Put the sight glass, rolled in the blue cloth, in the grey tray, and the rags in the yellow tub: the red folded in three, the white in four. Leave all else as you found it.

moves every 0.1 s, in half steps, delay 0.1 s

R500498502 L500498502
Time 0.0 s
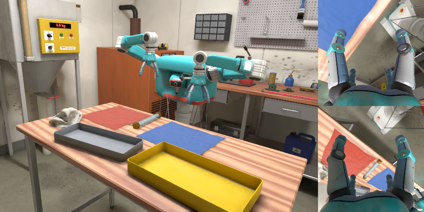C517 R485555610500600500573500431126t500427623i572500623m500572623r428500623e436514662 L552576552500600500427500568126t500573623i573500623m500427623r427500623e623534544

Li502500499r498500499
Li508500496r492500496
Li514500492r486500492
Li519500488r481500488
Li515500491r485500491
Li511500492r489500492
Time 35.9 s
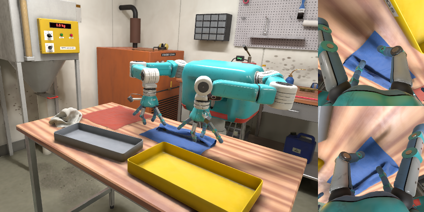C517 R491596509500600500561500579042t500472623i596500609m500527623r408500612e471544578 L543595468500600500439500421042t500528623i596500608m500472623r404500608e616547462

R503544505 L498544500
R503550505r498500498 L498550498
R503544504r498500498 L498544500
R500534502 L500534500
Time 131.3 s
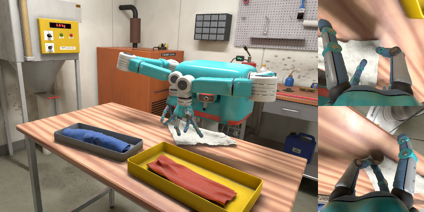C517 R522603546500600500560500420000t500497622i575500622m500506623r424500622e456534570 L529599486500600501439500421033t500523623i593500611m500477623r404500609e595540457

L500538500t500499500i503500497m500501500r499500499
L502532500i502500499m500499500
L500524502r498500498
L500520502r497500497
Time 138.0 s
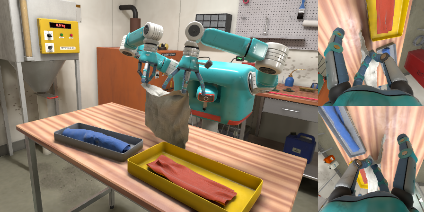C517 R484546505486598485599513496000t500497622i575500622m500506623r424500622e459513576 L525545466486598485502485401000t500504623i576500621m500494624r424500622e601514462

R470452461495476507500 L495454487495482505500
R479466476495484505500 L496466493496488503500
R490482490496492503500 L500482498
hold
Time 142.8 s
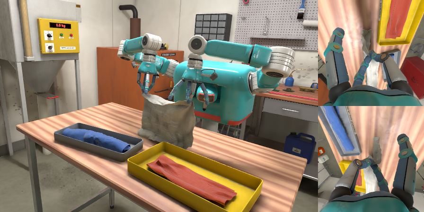C517 R486561509489598486598513512000t500497622i575500622m500506623r424500622e456519577 L532559474489598486513488402000t500504623i576500621m500494624r424500622e606517459

R537556552504500497500 L539556551504500497500
R537556550504500497500e488514513 L539556551504500497500
R539558549504500497500e490514510 L539556551504500497500
R539558551504500497500e491526504 L541556551504500497500
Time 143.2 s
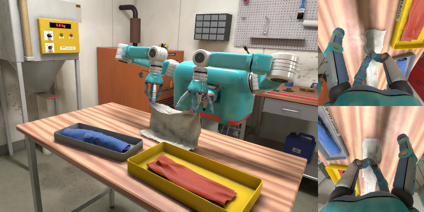C517 R494574519491599488599511512000t500497622i575500622m500506623r424500622e452523580 L541573485491599488513489401000t500504623i576500621m500494624r424500622e609521457

R539558551504500497500e490528502 L539556551504500497500
R539556549504500497500 L539558551505500497500
R539556549504500497500 L539556549
R537554550505500497500 L537552550504500497500
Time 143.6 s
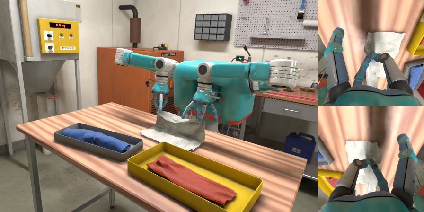C517 R501585529492599490599509512000t500497622i575500622m500506623r424500622e450528581 L548584494493599491513492401000t500504623i576500621m500494624r424500622e609526455

R534548548505498497500 L536548548505500495500
R533542544505498495500 L533542544507500494500
R533538540507500494500 L533538542507500494500
R533538540507500494500 L533536542507500494500
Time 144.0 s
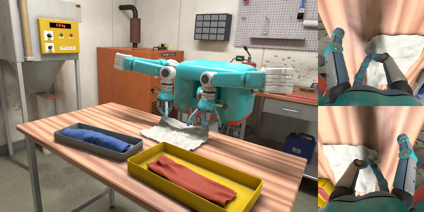C517 R510597540496600494599505513000t500497622i575500622m500506623r424500622e450535579 L556596505496600495513495401000t500504623i576500621m500494624r424500622e607532454

R531536541507500494500 L531534541507500494500
R528530537507500494500 L528530535505500497500
R523526532t500521484m500469473 L525526532504500497500t500478483m500534470
R514514518t500511490i505500498m500479483r495500497 L514514520t500487490i505500498m500523481r495500498
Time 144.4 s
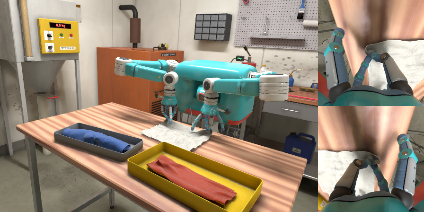C517 R516605548500600499599500513000t500497622i575500622m500506623r424500622e451541577 L563604513499600499513499401000t500504623i576500621m500494624r424500622e603538454

Rt500492498i512500494m500502496r486500492 Lt500507498i511500494m500499495r486500492
R502498502502500500500t500483500i516500491m500520500r485500491 Lt500521500i515500491m500481499
Rt500478501m500524501 L500498500502500500500t500521501m500477500r487500491
Rt500480502i509500493m500522503r490500492 Lt500518502i509500493r490500493
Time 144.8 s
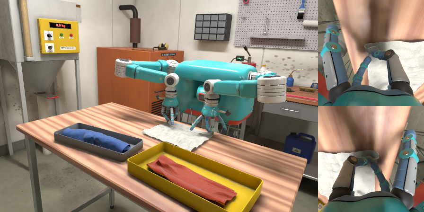C517 R518606550500600500599500513014t500486621i588500615m500513621r412500615e451543576 L564605515500600500513500401015t500516622i587500615m500487621r413500615e602540455

Rt500490501m500511501 Lt500508501i507500495m500489501r493500494
Ri503500497m500503501 Lm500497501r496500496
Ri503500497 Li503500497r498500498
Rt500501500
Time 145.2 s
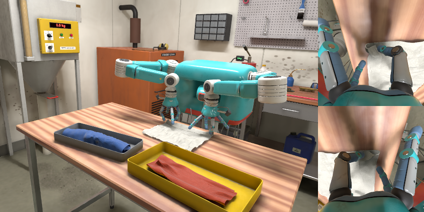C517 R518606550500600500599500513043t500471623i592500612m500528623r405500609e451543576 L564605515500600500513500401043t500528623i596500609m500472623r405500609e602540454

Lt500499500
hold
Li502500498
R500494502 L502494502i502500498
R503480504 L503480504i502500498
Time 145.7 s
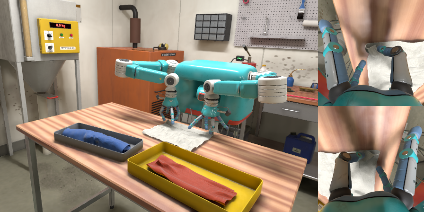C517 R518606550500600500599500513042t500472623i592500613m500528623r404500608e451543576 L564605515500600500513500401041t500527623i592500612m500472623r404500608e602540454

R503462504 L502462502i502500498
R494446493 L494448493i502500498
R484438481500498500500 L486438480498502500500i502500498e517450503
R475436466500492500500 L475434466500508500500e525454501
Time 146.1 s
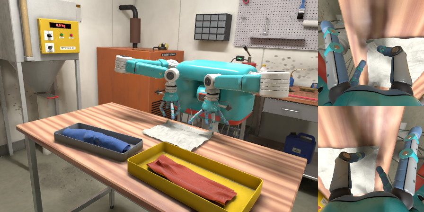C517 R517598549500600500599500513042t500472623i591500613m500528623r404500608e451538577 L563597514500600500513500401041t500527623i591500613m500472623r404500608e604535455

R469440459500480500500 L469440459500520500500
R469458459500464500500 L469460457500536500500i504500497
R470478463500452500500 L472480461500550500500
R470490465500444500500e497502505 L472490463500556500500
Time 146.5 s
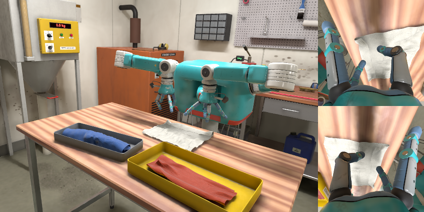C517 R510588540500600500595500532042t500472623i591500613m500528623r404500608e450532580 L557587505500600500493500400041t500527623i591500613m500472623r404500608e608528455

R470492465498442500500 L474492462500556500500i503500497
R473492467498446500500 L476492464498554500500i503500497
R476492470500450502500 L477492468498550502500i503500497
R483492475500460502500 L481494475500540502500
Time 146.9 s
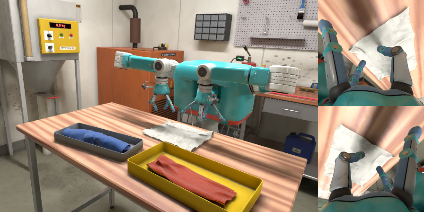C517 R504587533500600500574500567042t500472623i591500613m500528623r404500608e450533581 L551585497500600500454500411041t500527623i593500612m500472623r404500608e609531454

R488494482498472500500 L489496484500528500500
R494496493498484500500 L494496493500516500500
R498498500
hold
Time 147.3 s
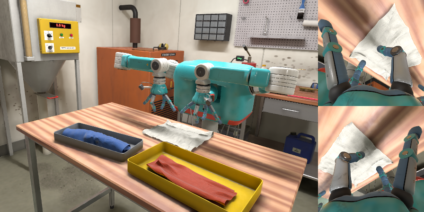C517 R501586529500600500561500579042t500472623i591500613m500528623r404500608e450534580 L548585494500600500439500421041t500527623i593500611m500472623r404500608e609532454

hold
hold
R507514505 L505514505
R514532509 L508532509
R517546513 L511546512
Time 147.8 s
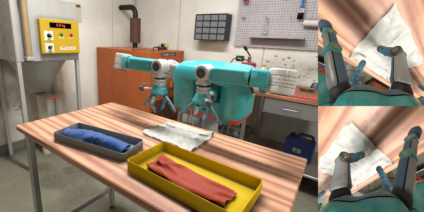C517 R502588530500600500561500579042t500472623i591500613m500528623r404500608e450534580 L549587494500600500439500421041t500527623i593500611m500472623r404500608e609533454

R519550512 L513552514
R521554514 L513554514
R519552512 L513552512
R517550513 L510548510
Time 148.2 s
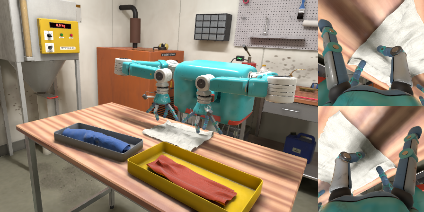C517 R506598532500600500561500579042t500472623i591500613m500528623r404500608e450541578 L551597496500600500439500421041t500527623i593500611m500472623r404500608e609539453

R514544509 L508542509
R509532506 L506534507
R505524503 L503526504
R502520502 L502520502
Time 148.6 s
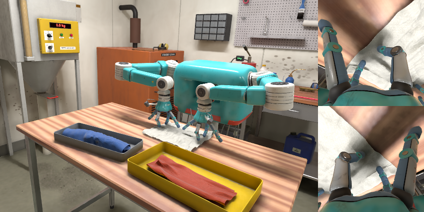C517 R508608534500600500561500579042t500472623i591500613m500528623r404500608e450547577 L552607498500600500439500421041t500527623i593500611m500472623r404500608e608545452

R500518502 L502516502
R500510502 L502510502
Lt500501500
hold
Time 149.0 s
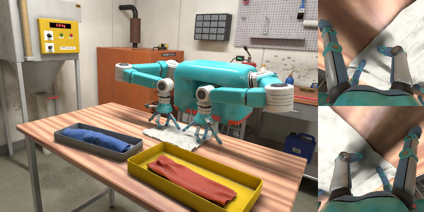C517 R509611534500600500561500580041t500472623i591500613m500527622r404500608e451549577 L553610498499600500439499421041t500528623i593500611m500473623r404500608e608547452

Lm500499501
Rt500503500i505500496m500498501 Lt500497501m500503501
Rt500504500m500497501
Lt500496501m500504501
R498508500t500504501m500497501 Lt500495500m500504500
Rm500497501 Lt500501500m500504500
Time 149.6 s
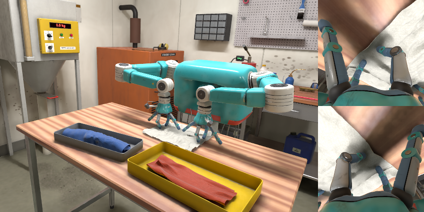C517 R509611534500600500561500580036t500475623i595500610m500525622r404500608e451549576 L552610498499600500439499421036t500525623i593500611m500476623r404500608e608547452

Rt500504500m500497501 Lt500502500m500504500
Rt500505500m500497501
Rm500497501 L502508500m500503501
Rt500504500m500497501 Lm500503501
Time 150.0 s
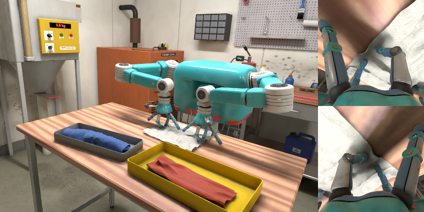C517 R509611534500600499561501579028t500480623i596500609m500521622r404500608e451549576 L553610498499600500439499421031t500525622i593500611m500480622r404500608e608547452

Rt500504501m500497501 Lm500503501
Rm500497501 Lm500503501
Rt500503501m500497501 Lm500503501
Rt500504501m500497501 Lm500503501
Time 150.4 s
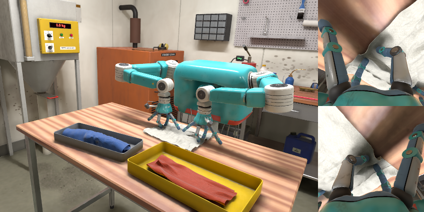C517 R509611534500600499561501579018t500485623i596500609m500517622r404500608e451549576 L553610498499600500439499421027t500525622i593500611m500484622r404500608e608547452

Rt500504501m500497501 Lm500503501
Rt500499501m500497501 Lm500503501
Rm500496501 Lm500503501
Rt500497500 Lm500503501
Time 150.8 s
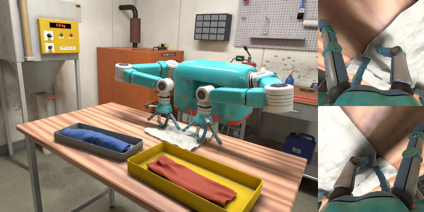C517 R509611534499600499561501579009t500490623i596500609m500513623r404500608e451549576 L553610498499600500439499421022t500525622i593500611m500489622r404500608e608547452

Rm500496501 Lm500503501
Rm500496501 Lm500503501
Rm500497501 Lm500503501
Rm500497501 Lm500502501
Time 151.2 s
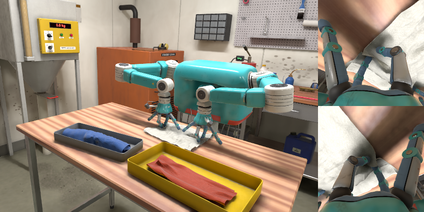C517 R509611534500600499561501580005t500488622i596500609m500507622r404500608e451549576 L552610498499600500439499421017t500524622i593500611m500494622r404500608e608547452

Rm500496503 Lm500503503
Lm500503503
Rt500509496i499500501m500489493r502500502 Lm500503502
Rt500520489i497500503m500479481r504500503 Lt500491497i502500499m500509492r502500502
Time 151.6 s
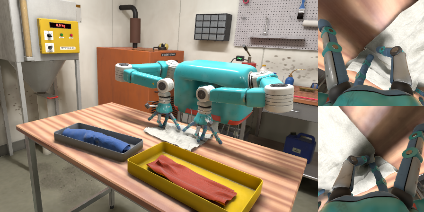C517 R509611534500600499561501580001t500487623i596500609m500501623r404500608e451549576 L553610498499600500439499421012t500525622i594500611m500500622r404500608e608547452

Rt500527483i494500505m500472470r505500504 Lt500482492i499500501m500519482r504500503
Rt500524484i493500505m500471471r505500504 Lt500476488i496500503m500526472r505500504
Ri494500504r505500504 Li495500504m500524477r505500504
Rt500523484i495500504r505500504 Lt500483491i495500504m500523479r505500504
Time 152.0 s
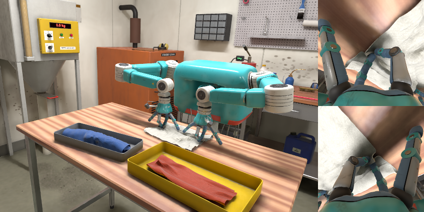C517 R509611534500600499561501580000t500489622i591500613m500502622r408500612e451549576 L553610498499600500439500421000t500519620i593500611m500507618r407500611e608547452

Ri494500504r506500504 Li495500504r505500504
Rm500470472r506500504 Li494500504m500523479r506500504
Rr506500503 Lt500482490i496500503r506500504
Ri496500502r506500503 Lm500523479r506500504
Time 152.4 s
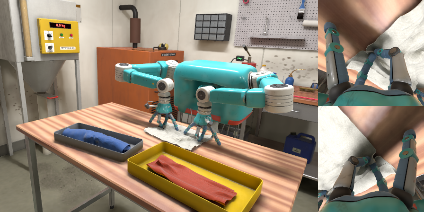C517 R509611534500600499561501580000t500490622i584500618m500502622r415500617e451549576 L553610498499600500439500421000t500519620i587500616m500508618r412500615e608547452

Ri496500502r506500503 Li498500501r506500503
Ri495500502r505500503 Li499500500r506500503
Ri496500502r504500502 Lr506500503
Ri496500502r503500502 Li498500501r505500502
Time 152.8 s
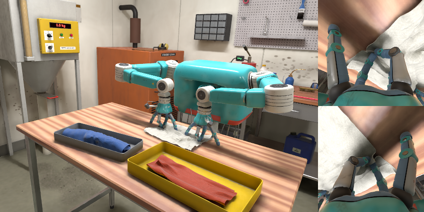C517 R509611534500600499561501580000t500490622i580500620m500502622r421500620e451549576 L553610498499600500439500421000t500519621i583500618m500508619r420500619e608547452

Li495500503m500523478r504500502
hold
R498498502e500494500 L502494500
R498482502r501500500e500482500 L502478500
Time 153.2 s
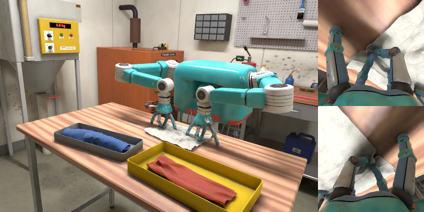C517 R509611534500600499561501580000t500490622i576500622m500502622r424500622e451549576 L553610498499600500439499421000t500519621i580500620m500508619r424500621e608547452

R498464502 L500462500
R500450502 L500452502
R503442504 L503442504e502460502
R503434504500498500500 L503434504
